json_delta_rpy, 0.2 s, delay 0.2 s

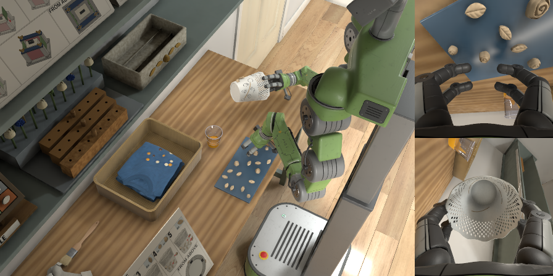R 437 -246 161, 57 81 14, -49 20 85, 112, tips 18 -65 147, 18 63 147, -18 64 147, -18 -62 147. L 346 -25 38, 32 -12 -94, 34 94 0, 40, tips 18 28 131, 18 -28 130, -18 -28 130, -18 28 130. Base. Camera -22 1138 1606, 28 -55 -78, -87 -49 3

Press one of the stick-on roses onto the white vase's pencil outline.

{"right": {"grip": 0.77}, "left": {"position": {"x": 0.2, "y": 0.5, "z": -7.8}, "grip": 0.24, "thumb": {"thumb_x": 0.0, "thumb_y": -3.8, "thumb_z": 0.0}, "index": {"index_x": 0.0, "index_y": 3.4, "index_z": 0.0}, "middle": {"middle_x": 0.0, "middle_y": 4.0, "middle_z": 0.1}, "ring": {"ring_x": 0.0, "ring_y": -4.0, "ring_z": 0.0}}}
